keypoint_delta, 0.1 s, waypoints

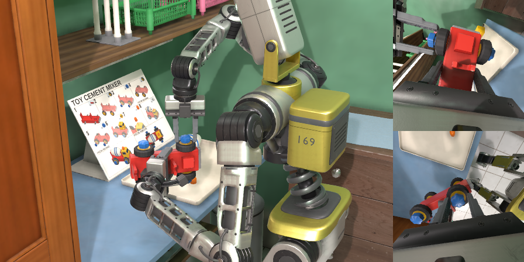R -40 664 1548, 0 100 0, 100 0 0, 41. L -91 736 1529, 26 0 96, 0 100 0, 70. Base. Camera 913, -1 38 92, 100 1 0

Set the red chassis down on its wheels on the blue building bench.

R499500500502500494501499508 L500499500500490500499510500 B500500500
